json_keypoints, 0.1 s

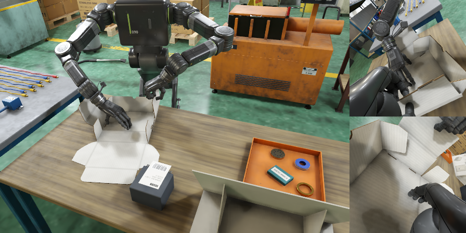R 520 -54 14, 3 4 -100, 13 99 5, 96, tips 15 -14 121, 21 106 124, 4 107 125, -12 106 122, -28 104 102. L 487 124 135, 1 -7 -100, -10 99 -7, 0, tips 17 -31 109, 20 -46 106, 6 -46 63, -10 -43 56, -22 -42 51. Base. Camera 1490 363 778, -80 -11 -59, -11 99 -4
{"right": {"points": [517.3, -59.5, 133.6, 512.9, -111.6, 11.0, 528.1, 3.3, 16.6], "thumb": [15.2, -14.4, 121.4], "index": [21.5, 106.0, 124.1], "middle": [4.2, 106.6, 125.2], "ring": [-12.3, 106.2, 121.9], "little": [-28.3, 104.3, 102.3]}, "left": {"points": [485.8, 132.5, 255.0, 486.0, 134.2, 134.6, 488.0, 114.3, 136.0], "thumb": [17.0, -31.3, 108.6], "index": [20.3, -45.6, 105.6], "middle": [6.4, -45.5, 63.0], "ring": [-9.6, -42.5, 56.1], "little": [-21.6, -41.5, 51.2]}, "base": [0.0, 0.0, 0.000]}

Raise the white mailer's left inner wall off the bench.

{"right": {"points": [515.3, -58.4, 113.5, 508.7, -112.9, -6.7, 522.4, -3.2, -6.3], "thumb": [12.6, -8.0, 122.8], "index": [21.5, 105.9, 124.5], "middle": [4.1, 88.6, 128.3], "ring": [-12.3, 106.4, 121.9], "little": [-27.9, 103.9, 102.6]}, "left": {"points": [487.2, 161.5, 243.9, 487.2, 163.0, 123.5, 489.2, 143.1, 124.9], "thumb": [18.2, -38.0, 101.7], "index": [22.2, -35.5, 97.4], "middle": [6.3, -45.5, 62.9], "ring": [-9.7, -42.3, 56.0], "little": [-21.3, -41.6, 51.2]}, "base": [0.0, -0.1, 0.000]}
